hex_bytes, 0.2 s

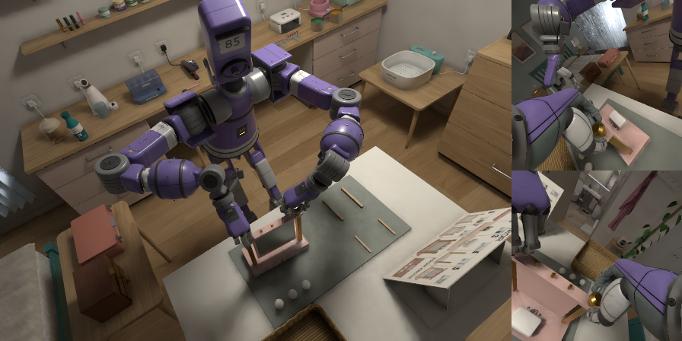R -164 843 458, -1 100 0, 46 1 -89, 31, tips 15 24 124, 23 70 125, 6 70 125, -10 40 66. L 8 841 541, 0 100 -1, 99 0 16, 31, tips 15 -24 124, 23 -70 126, 6 -70 125, -10 -40 66. Base. Camera 1087, -12 75 65, 99 15 0

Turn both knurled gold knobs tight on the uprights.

8017FC7FF7F580248FA93800800800800800800800800800800800800800800800800800800A908008008008008008008008008008007FC80C800800800
